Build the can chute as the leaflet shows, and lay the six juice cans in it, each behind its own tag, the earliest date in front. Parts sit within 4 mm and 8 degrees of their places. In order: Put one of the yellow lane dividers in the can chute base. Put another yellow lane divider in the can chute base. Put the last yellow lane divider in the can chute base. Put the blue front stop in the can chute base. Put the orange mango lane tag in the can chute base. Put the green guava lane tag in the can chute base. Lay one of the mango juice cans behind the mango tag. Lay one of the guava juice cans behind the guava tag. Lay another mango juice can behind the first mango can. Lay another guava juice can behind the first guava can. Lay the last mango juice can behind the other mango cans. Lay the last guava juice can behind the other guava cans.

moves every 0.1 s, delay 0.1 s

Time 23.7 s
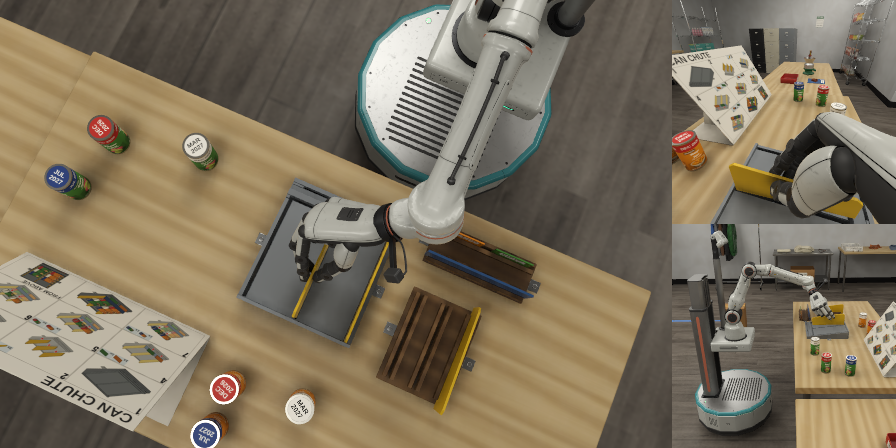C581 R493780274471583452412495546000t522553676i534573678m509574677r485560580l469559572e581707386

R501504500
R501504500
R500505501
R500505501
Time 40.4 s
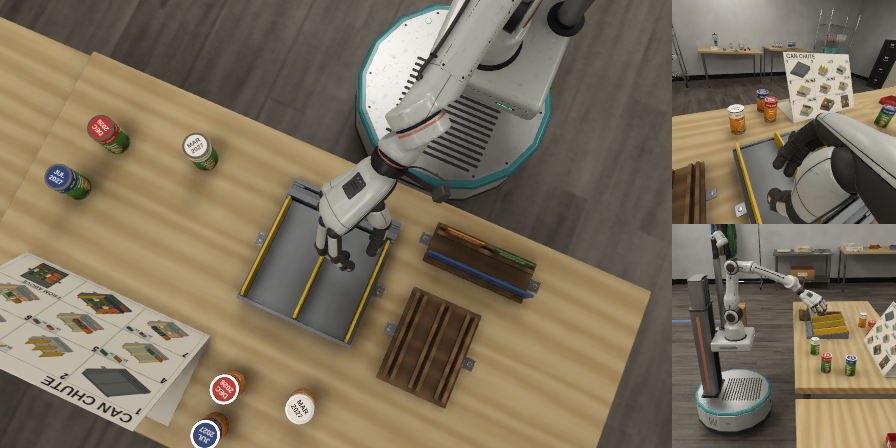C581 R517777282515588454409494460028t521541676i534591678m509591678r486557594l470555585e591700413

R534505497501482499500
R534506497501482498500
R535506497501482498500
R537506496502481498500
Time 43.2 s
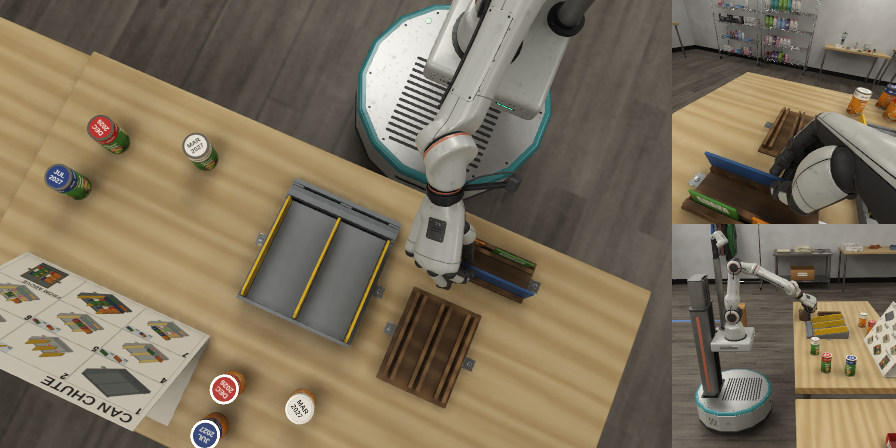C581 R568793278542589482460501408001t521554677i534576678m509577678r486557593l470555584e590700409

R500492501r500500496l501501496
R499481501i498491496m499492496r500500496l501501496
R498470503r500501496
R494460507r500501496l500501497
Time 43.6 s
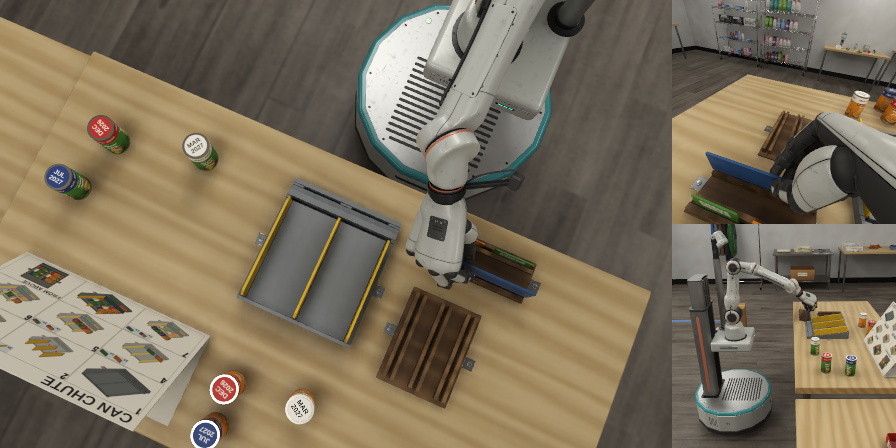C581 R568788278542589482460501408000t521555676i534576678m508577678r486557587l470556579e591700410

R489455512501500501500i498491497r500501496l500501497
R483463520
R476476528r500501496l500501497
R470492534
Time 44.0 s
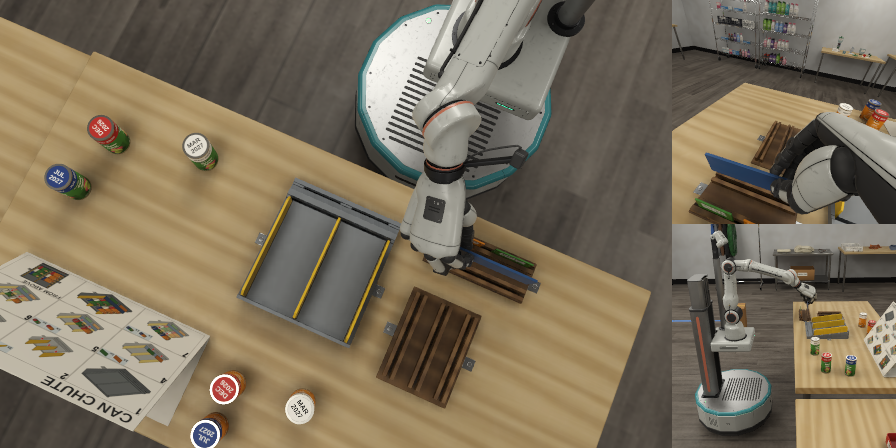C581 R562772285541589483460501408000t522555676i534576678m509577677r486558583l470557575e594700417

R465503538500499501500
R460511537501499501500r499502499l500501499
R456513533
R453514525502500501500
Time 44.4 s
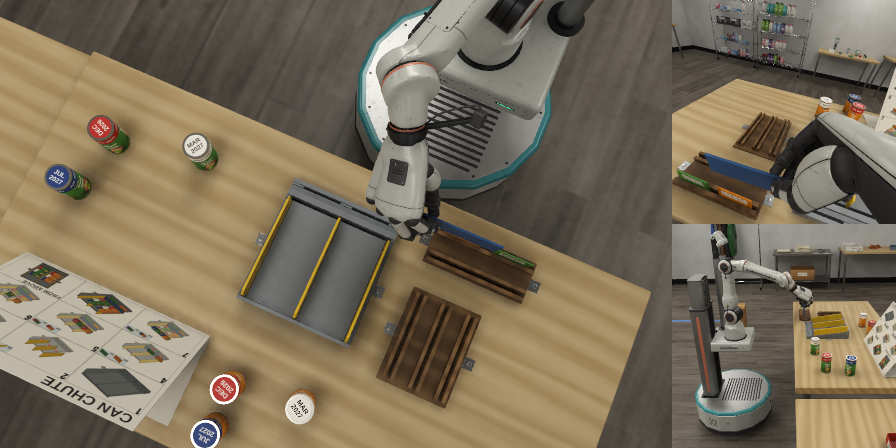C581 R546773300541590482460500408000t522555676i534576678m509577677r486559580l469559573e596700420

R449514520r500502499
R447514512
R446514506501500501500
R446514502
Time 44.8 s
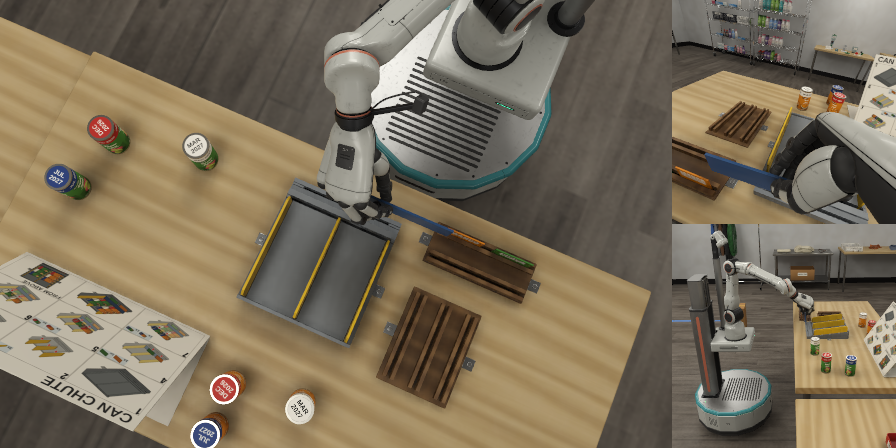C581 R523779307540590483460501408000t522555676i534576678m509577677r486561579l469559572e588700413

R449512500
R457510499500500501500
R468507499
R482504500
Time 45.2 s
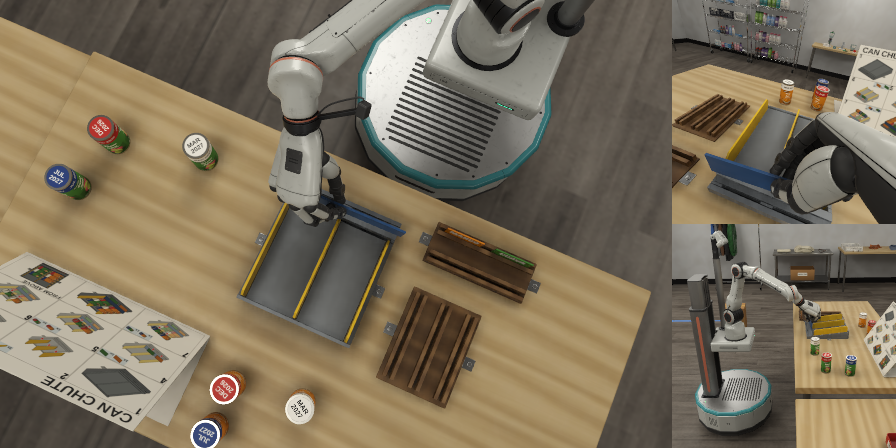C581 R503784307540590484461501408000t522555676i534576678m509577677r486561579l469559572e572704404

R490501500
R497499500
R500499500
hold
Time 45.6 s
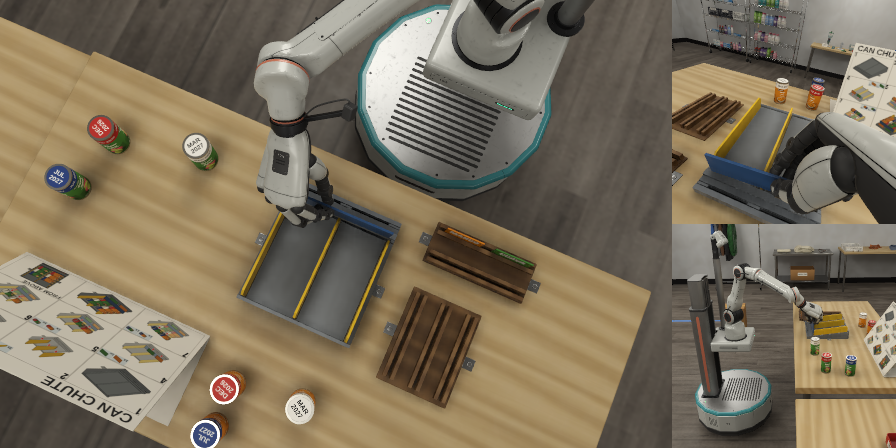C581 R499785306539591484460501408000t522555676i534576678m509577677r486561579l469559572e568705402

R501499501500500501500
hold
hold
R501499501500502498500
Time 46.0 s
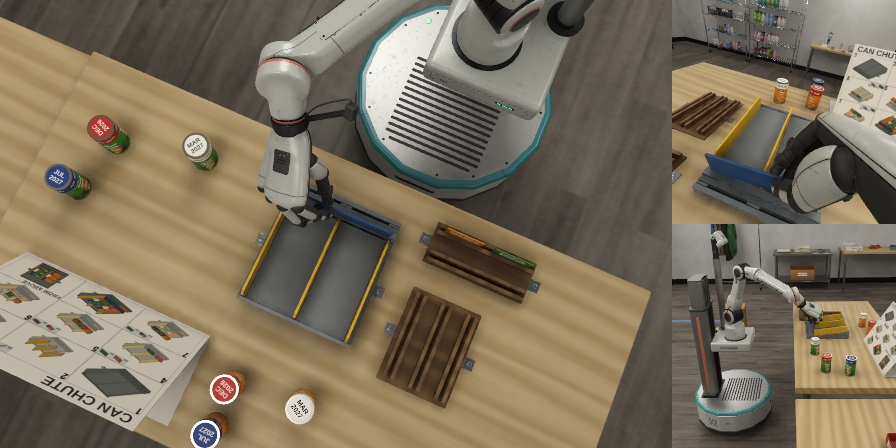C581 R499785307538591484460501408000t522555676i534576678m509577677r486561579l469559572e568705402

R502499501500502497500
R501501500
R500503499
R499504499
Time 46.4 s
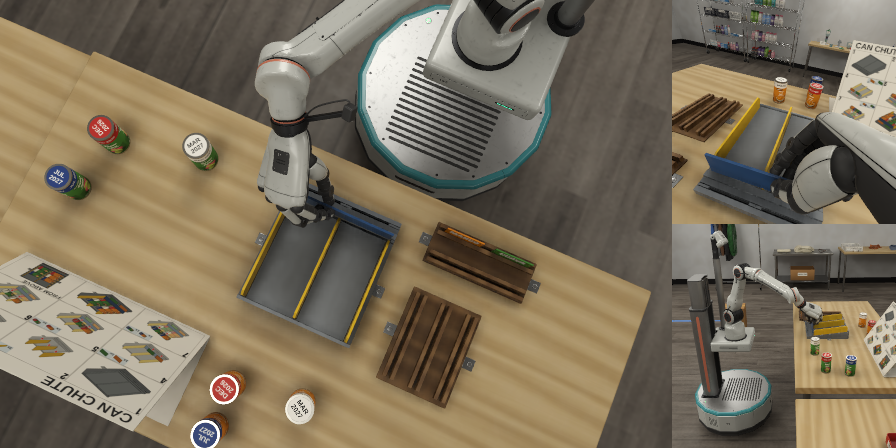C581 R499786306541590483459502409000t522555676i534576678m509577677r486561579l469559572e568705402

R500504499
R500505499499501500500
R501505500
R501504501500500500500
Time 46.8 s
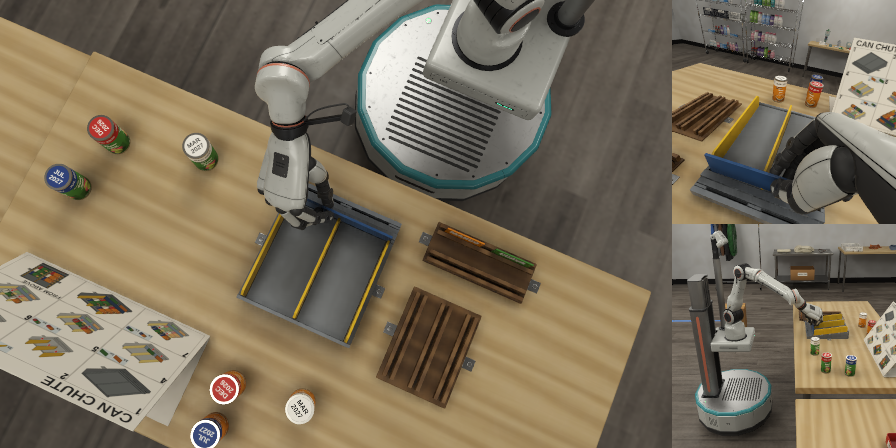C581 R499788306541590483458501409000t522555676i534576678m509577677r486561579l469559572e567706402

R502504500i498490496m500493497
R503504500
R503504500
R502504500
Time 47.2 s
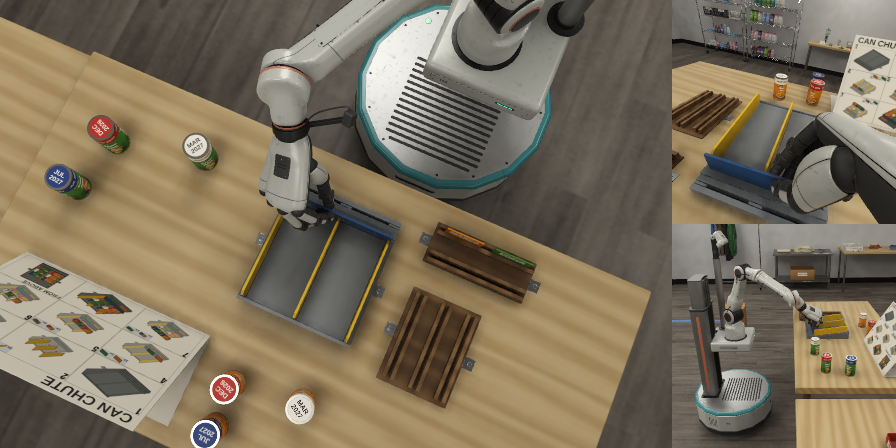C581 R499790306540590483458502409000t522555676i534576678m509577678r486561579l469559572e567706402

R502505500499500499500
R500505501499500497500
R500505501499500496500
R500504501
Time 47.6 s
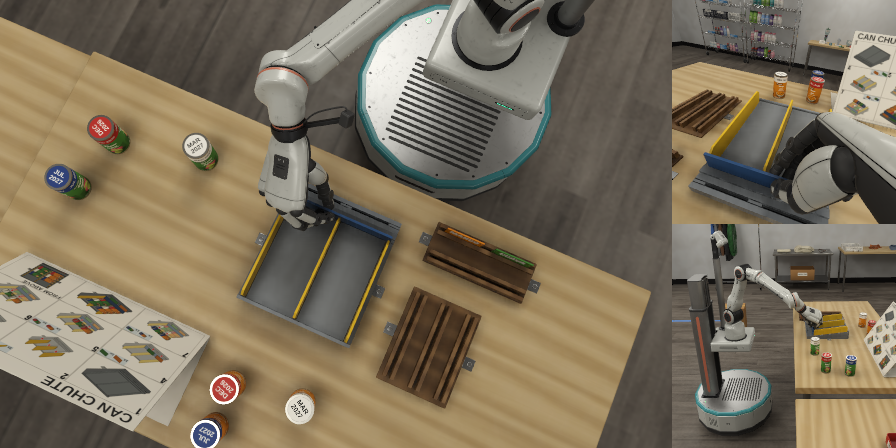C581 R499793306543589482458502409000t521555676i534576678m509577678r486561579l469559572e566706401

R500503501499500499500
hold
R501503501
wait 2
Rt501512496i498493498m499495498
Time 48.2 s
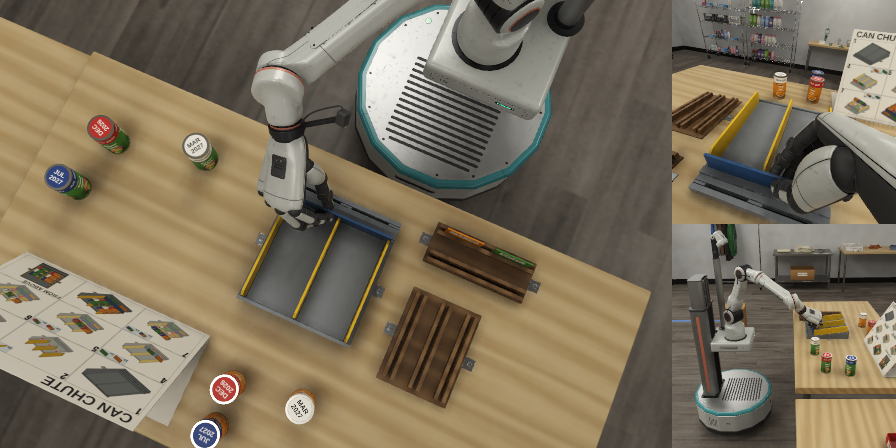C581 R499793306544588481458501409001t522555676i534576678m509577678r486561579l469559572e564707401

Rt500503499i499498499m500499499
R501502501t500499500i500501500m500501500
R501501501t500499500m500501500
R501498501t500499500i500502500m500502500
R501494501t500498500i500502500m500503500
R501486500t500494500i500508500m500507500r500499502l500499502
R502480501t500489500i500512500m500511500r500496505l501497504
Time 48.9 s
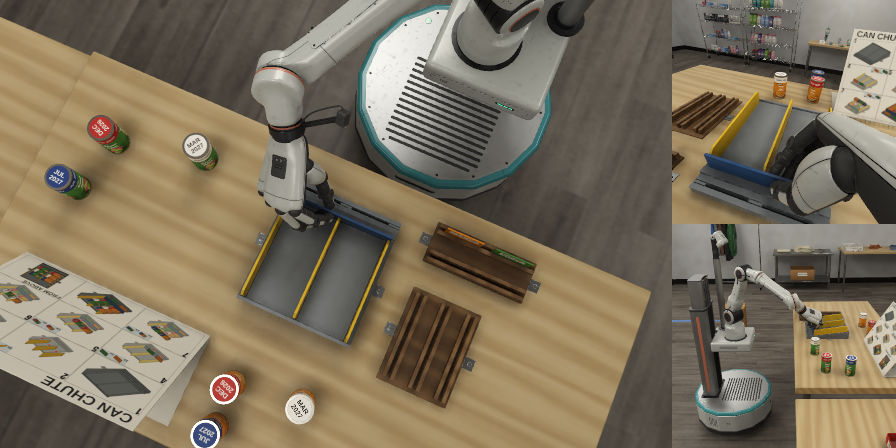C581 R499793306544588481458502409005t522552677i534578678m509579678r486561579l469559572e565707401

R507478501t500491500i500511500m500510500r500497509l501497508
R515478501r500500506l500499505
R527483502r500500504l501500503
R535487502r500500503l501500502
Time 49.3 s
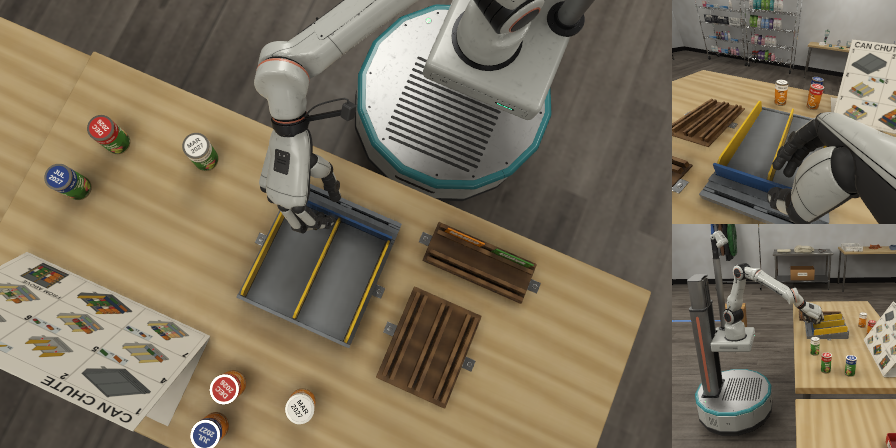C581 R502784306544588481458502409027t521542677i534591678m509591678r486558588l469556580e569705403

R533492502l501500502
R523495502r500500503l500500502
R512497501r500500503l500500503
hold
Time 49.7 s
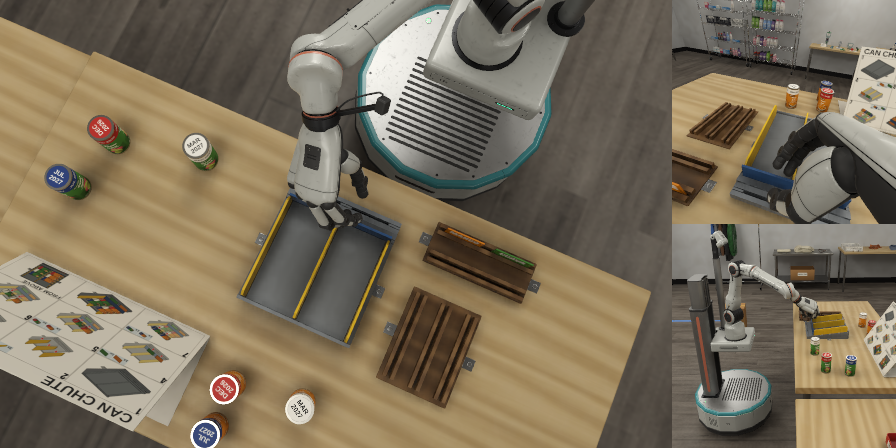C581 R515780307544588481458501409028t522542677i534591678m509591678r486558591l469556582e579702408

R500500501r500499502
Rl501499501
hold
hold
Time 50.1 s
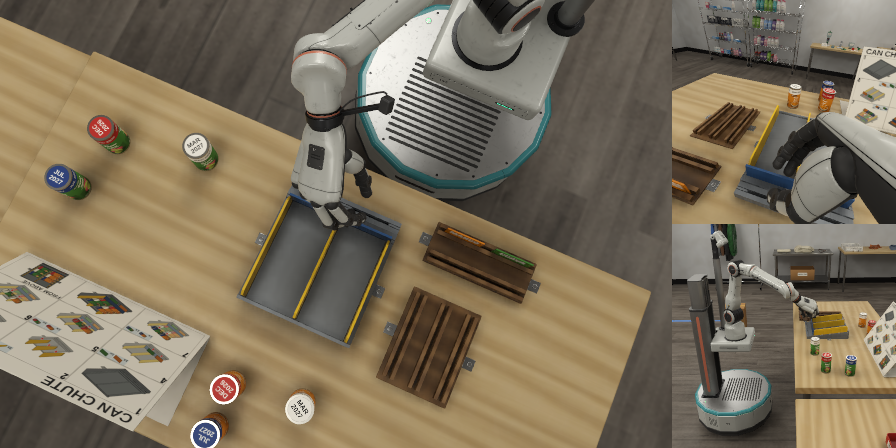C581 R516780307544588481458502409028t522542677i534591678m509591678r486557594l470555585e580702408

Rt500499501i500503501m500499500
Rt499487503i498517504m499490494
Rt499467503i497534503m498471466
Rt501457500i494545498m499471442
Rt501458496i490536495m501486444
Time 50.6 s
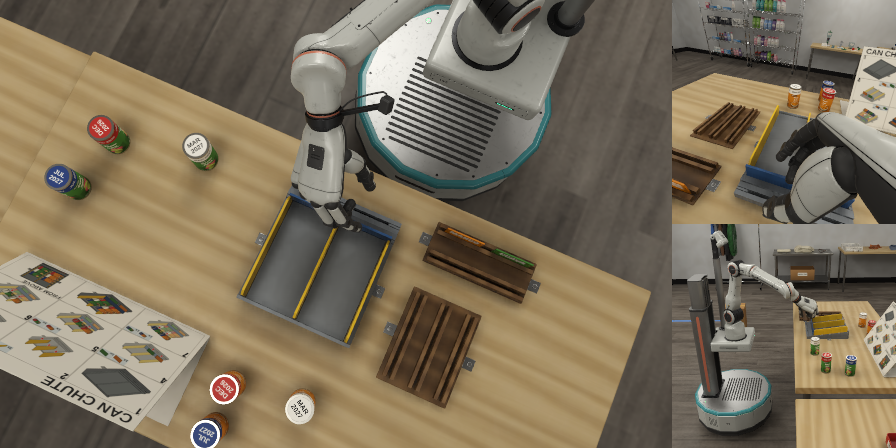C581 R515780307544588481458502409054t521518680i532618682m507567653r486557594l470555585e580702408

Ri492522495m501499471
Ri495508497m501499491
Rt500496499i498502499m500501494
hold
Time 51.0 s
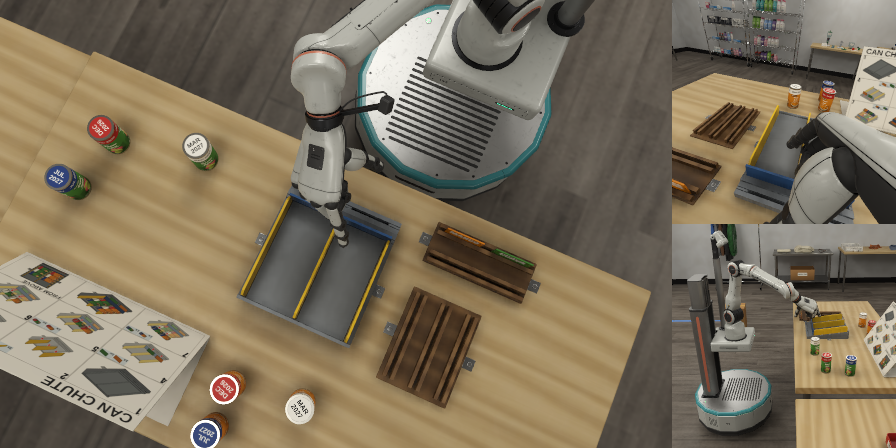C581 R515780307544588481458502409096t522485675i522646677m509560610r486557594l470555585e580702408

hold
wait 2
R501499500t500503501i500499500
R507500499t500512502i500493501
R514502498500501500500t500517501i500489500
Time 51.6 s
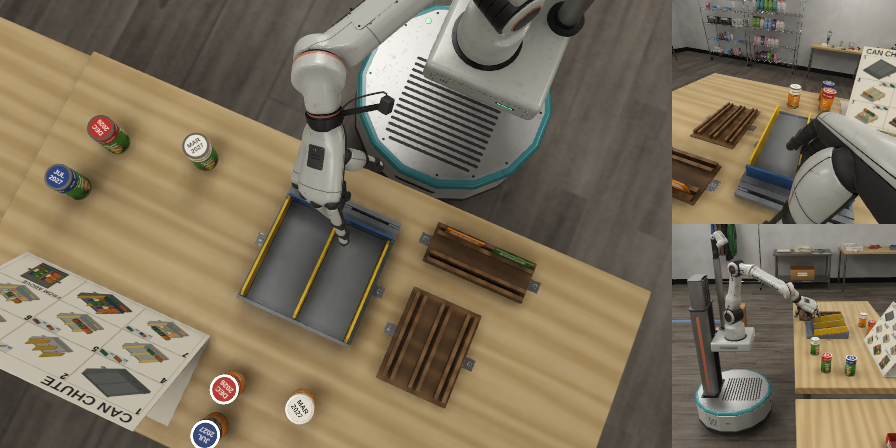C581 R516780306544588481458502409094t522486676i522642678m508562606r486557594l470555585e580702408

R526504496500502500500i500493499
R537505494499503500500t500510500i500495498
R544506492499504501500t500511500i500493499
R546507492499505501500t500513500i500489500
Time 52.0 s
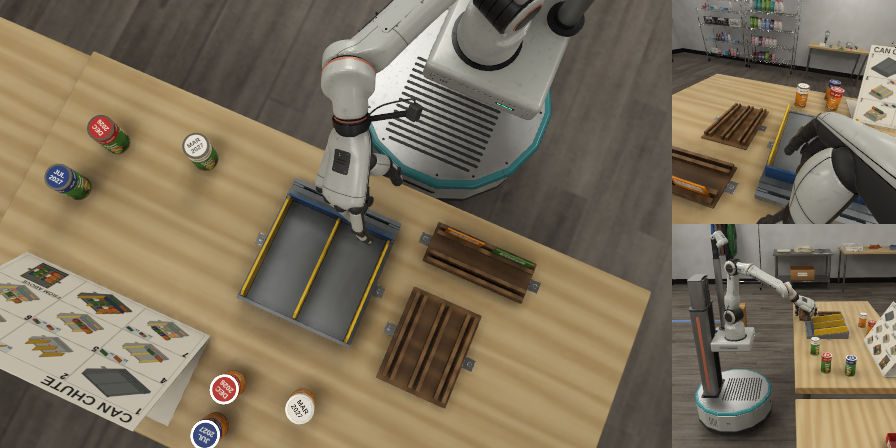C581 R529782304543588479455501411071t522504677i522630678m508562606r486557594l470555585e586700412

R546507492499505500500t500511500i500488500
R547506493499505500500t500510500i500488500
R544506493500504501500t500510500i500488500
R539506493500503500500t500509500i500488500
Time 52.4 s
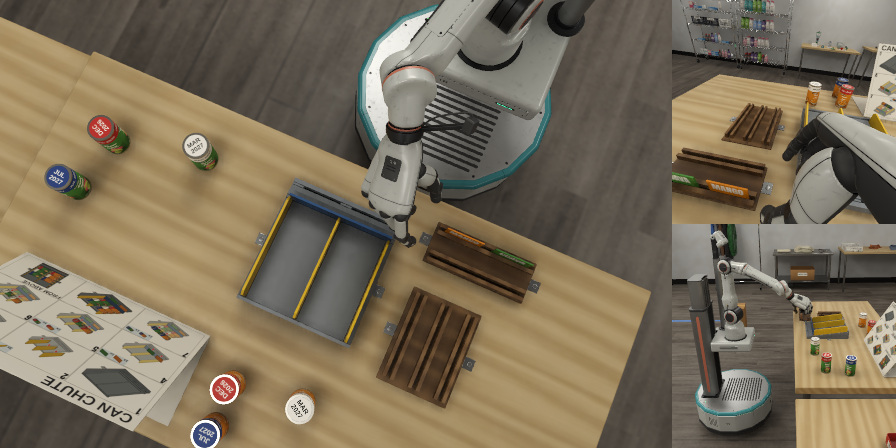C581 R549786300541588475448500414048t522519677i522615678m508562606r486557594l470555585e597700422

R530504495499502500500t500509500i500488500
R518502497t499509500i499488500
R508501499t499510500i499488500
R502500500500500499500t500510500i500488500
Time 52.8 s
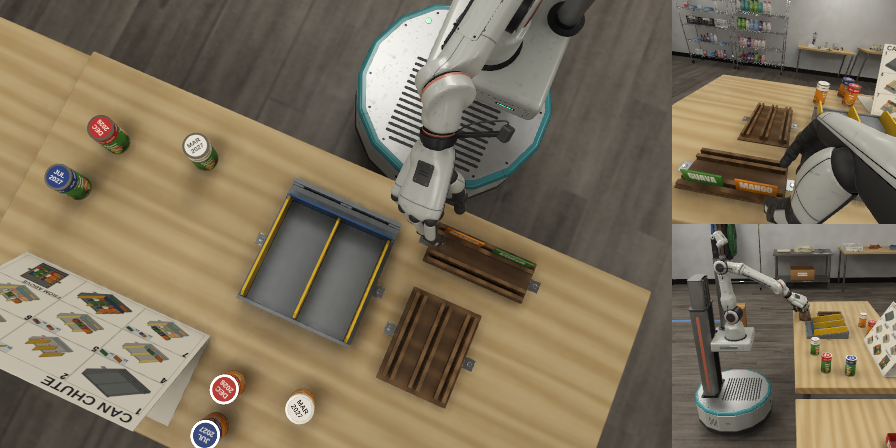C581 R560788298539588474446499416029t521531677i522600678m508562605r486557594l470555585e601700428

Rt501511500i501487500
Rt500511500i500494500
Rt500510500i500494500
Rt500502499i500494499m500500499r500500499l500500499
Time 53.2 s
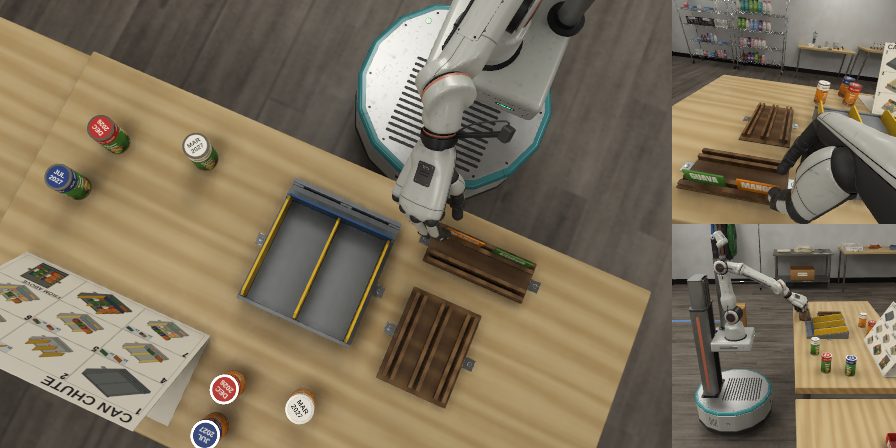C581 R560788298540588474446499416009t521544677i522587678m508562605r486557594l470555585e601700428

R499500500t500501500i500497500m501500500r499500500l500501500
Rt500502499i500497499
Rt501509498i501493498m500500498r500501498l501501498
R500500501t500502500i500501500m499500500r501500500l501500500
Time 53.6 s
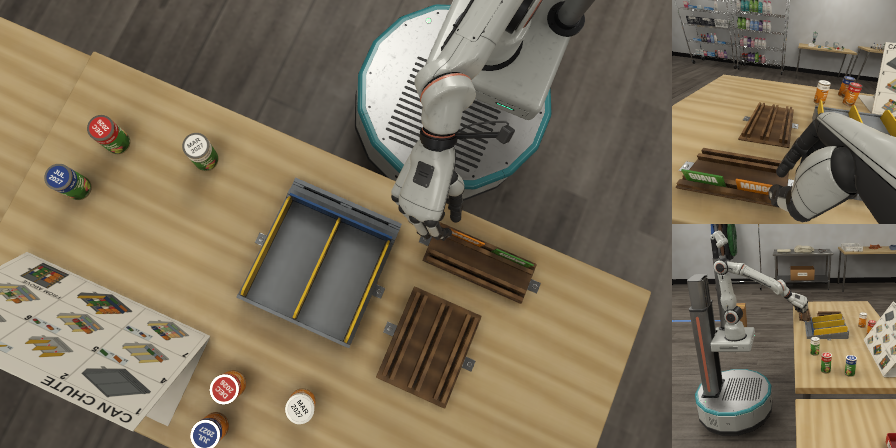C581 R560788298540588474446500416003t521548676i523582678m509562605r485557594l470556585e601700428

Rt500502499i500498499m499500500r500500499l500500499
Rt499497501i499505501m500500502r500500501l500499501
R502503498m500500501
R507509496r500500501
R511514494
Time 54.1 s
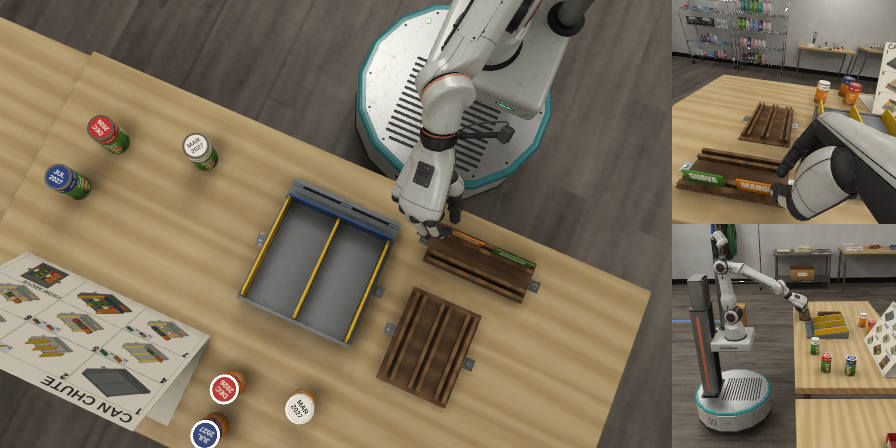C581 R560788298540588474446499416001t521549676i523582678m509562606r486557593l470555584e600700428

R513515493
R511513494
R507509497500501500500
R503505499
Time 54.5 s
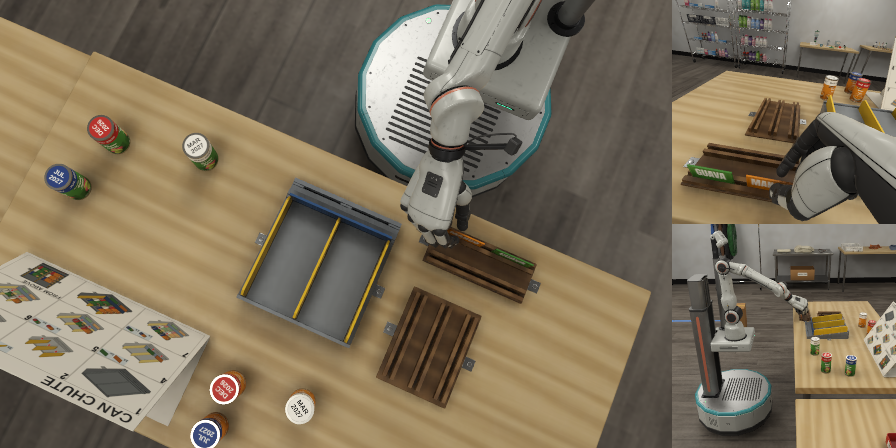C581 R566795295540588474446500416002t521549676i522583678m509562606r486557594l470555585e599700426

R502501500
hold
hold
hold
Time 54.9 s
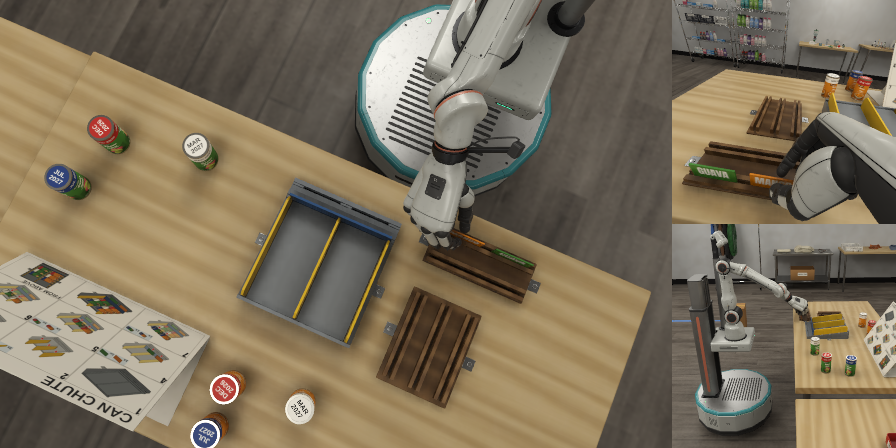C581 R567796294540588474445500416002t521549676i522583678m509562606r486557594l470555585e598700426

Rt500505500i500497500
hold
Ri500496500
Rt500504500i500496500
Ri500496500
